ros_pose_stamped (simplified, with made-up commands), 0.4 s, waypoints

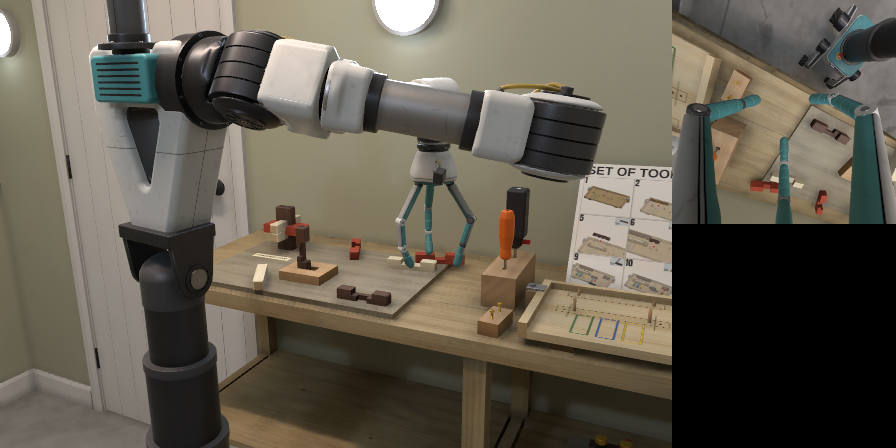R 402 -265 141, 0 0 -100, -11 99 0, 85, tips 0 -47 200, 43 25 200, -43 25 200. Base. Camera -573 -801 505, 76 60 -26, 61 -79 -3
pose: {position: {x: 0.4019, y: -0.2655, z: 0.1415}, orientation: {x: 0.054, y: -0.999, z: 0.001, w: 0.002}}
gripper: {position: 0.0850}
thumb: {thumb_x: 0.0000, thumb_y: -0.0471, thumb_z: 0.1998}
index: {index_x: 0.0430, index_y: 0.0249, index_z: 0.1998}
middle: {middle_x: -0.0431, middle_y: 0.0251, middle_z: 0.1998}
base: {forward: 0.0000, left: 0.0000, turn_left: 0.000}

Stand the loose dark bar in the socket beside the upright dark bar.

pose: {position: {x: 0.4177, y: -0.1648, z: 0.0834}, orientation: {x: 0.075, y: -0.997, z: 0.002, w: 0.001}}
gripper: {position: 0.0499}
thumb: {thumb_x: 0.0000, thumb_y: -0.0328, thumb_z: 0.1998}
index: {index_x: 0.0255, index_y: 0.0149, index_z: 0.1998}
middle: {middle_x: -0.0255, middle_y: 0.0152, middle_z: 0.1998}
